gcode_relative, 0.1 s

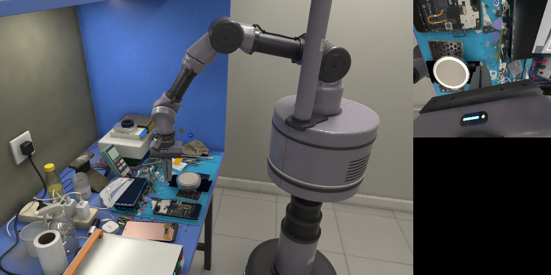R 286 464 797, 0 0 -100, 56 83 0, 3. Camera -590 874 1474, 74 -49 -47, -55 -84 1

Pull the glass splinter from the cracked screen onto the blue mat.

G91 G1 X-4.2 Y1.9 Z0.2 A0.0 B0.0 C0.0 S4.7
